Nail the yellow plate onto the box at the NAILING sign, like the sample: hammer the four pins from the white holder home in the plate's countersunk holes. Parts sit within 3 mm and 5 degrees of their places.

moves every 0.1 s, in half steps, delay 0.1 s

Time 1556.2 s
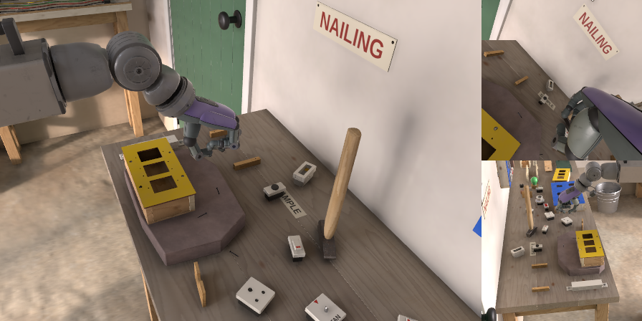C538 R492607384507599492589497546000t517535604i518562604m506536586r491531578l482532570e442559362

R504498491509504508500
R501498496
hold
hold
hold
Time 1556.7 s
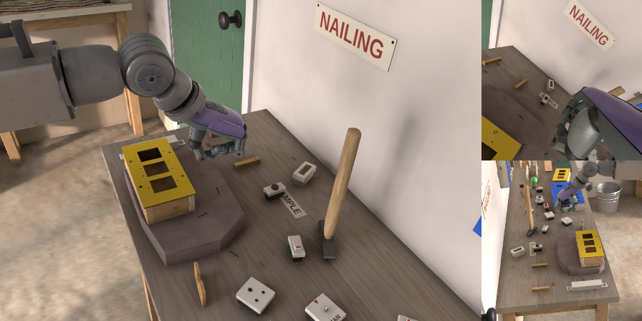C538 R493607383500600500590500543000t517535604i518562604m506536586r491531578l482532570e446558359

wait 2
R499502497502492501500
R498506499502482501500
R498510496501472503500
R497512498501466503500
R497512498501462503500
R497514498501460503500
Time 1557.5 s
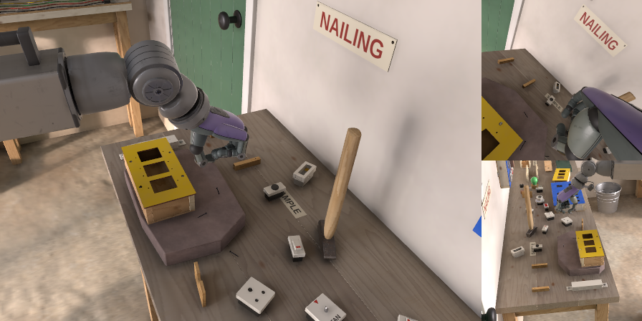C538 R493609383499600500582501558000t517535604i518562604m506536586r491531578l482532570e449560355

R495514497499460504500
R495514497499460504500
R497514498499460504500
R497514498501460506500
R496514499501460506500
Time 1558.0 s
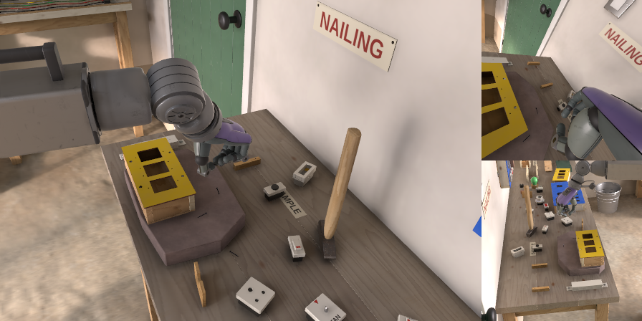C538 R492613382496600499557504582000t517535604i518562604m506536586r491531578l482532570e457562351

R496514499501460503500
R497514498501462503500
R497514498499462504500
R497512498499462504500
R497514498499460504500
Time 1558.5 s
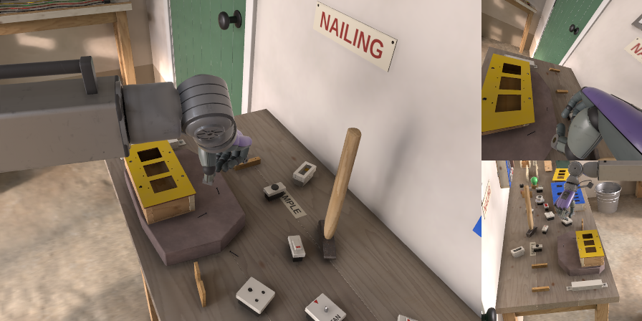C538 R491617382493600497527505596000t517535604i518562604m506536586r491531578l482532570e466566350

R494514498499460504500
R494514498499462504500
R496514499501468503500
R498508499501482503500
R498502499
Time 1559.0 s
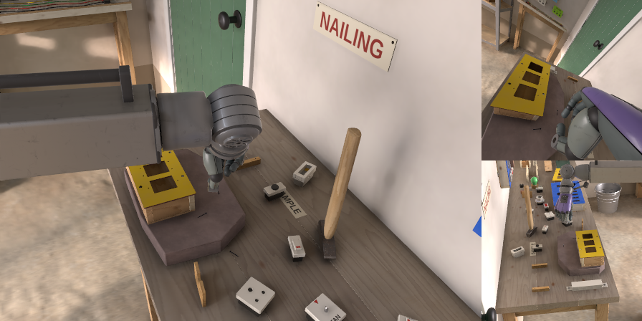C538 R490621382492600494494505600000t517535604i518562604m506536586r491531578l482532570e475569351

hold
R498498499500500500500
hold
hold
R496510499501496498500
R494522498501494498500
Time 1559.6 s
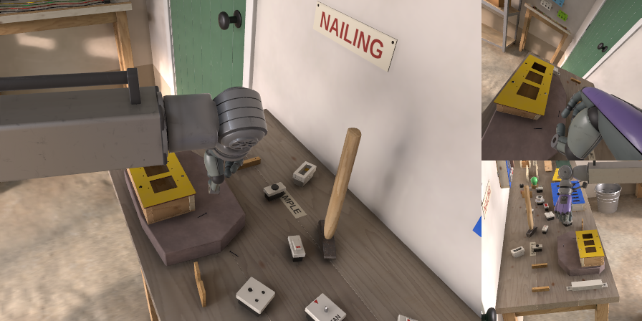C538 R490621382491599494491505599000t517535604i518562604m506536586r491531578l482532570e476570352

R491538499501490498500
R490548501499488497500
R488550500499486497500
R488546500501490498500
R491538499501494498500
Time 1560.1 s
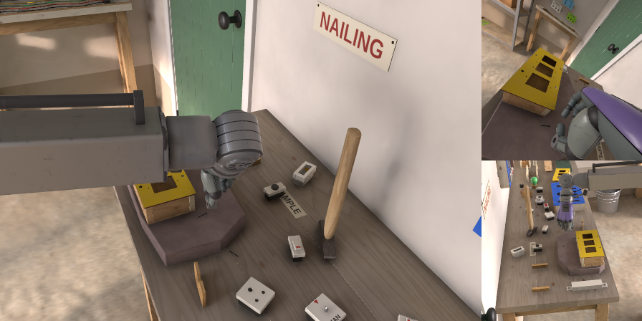C538 R488632382494600493482505598000t517535604i518562604m506536586r491531578l482532570e476578353

R490532501
R491526499
R491520499
R496512499
hold
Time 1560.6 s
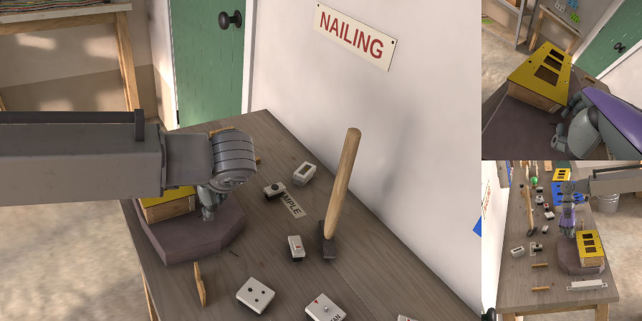C538 R486640383494600494480505598000t517535604i518562604m506536586r491531578l482532570e474585353

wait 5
R499502497
R499508497
R499510497500498500500
R498508499
R498504499
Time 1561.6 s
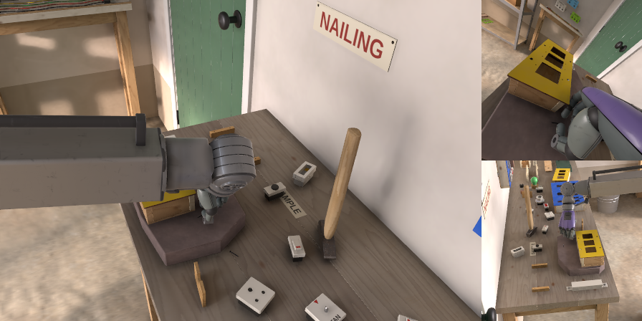C538 R486641383494600494480505598000t517535604i518562604m506536586r491531578l482532570e474587353

hold
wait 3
R501498498
hold
hold
hold
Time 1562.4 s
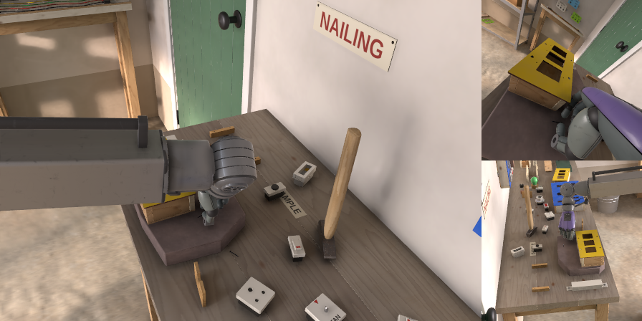C538 R487642383494600493479505598000t517535604i518562604m506536586r491531578l482532570e475588353

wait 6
R498500499
R498504499
R498506499
R498504499
R498502499
R498502499
Ri500500501
Ri500500501
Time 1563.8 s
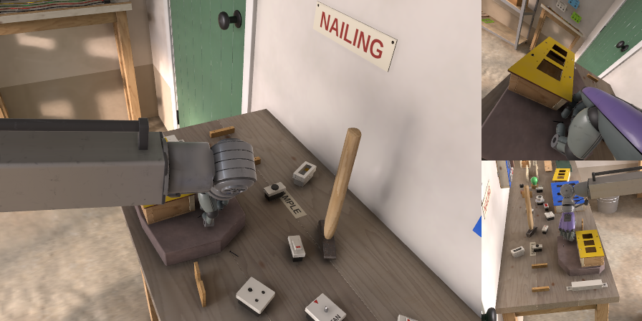C538 R487643383494600494479505598000t517535604i519561603m506536586r491531578l482532570e475589353

hold
Ri500500501
hold
Ri500499502
hold
Ri499500502
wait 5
Rt500503500i500499500
Rt501503499i501498499r500500499
Rt501506497i501495497m501499496r500499496l501500498
Rt501508495i501492495m501498496l501499496
Ri501494496m501498496r500499496
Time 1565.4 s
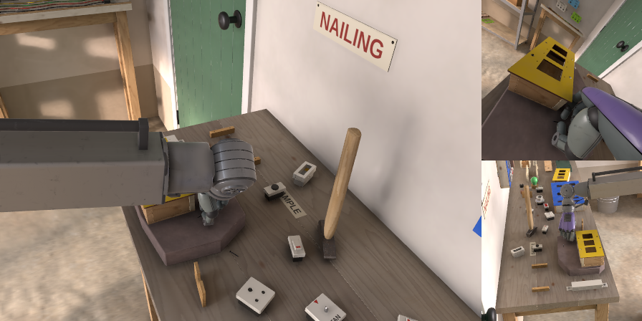C538 R487644383494600494479505598000t518538603i519557603m506536586r491531578l482532569e475589353

R498500499t499497501i499504502m500501503r500501502l500501502
Rt499496502m499501503l500501502
R498502499t500496503l500501502
Rm500501502l500500502
R498504499t500498503i499503503l500500503
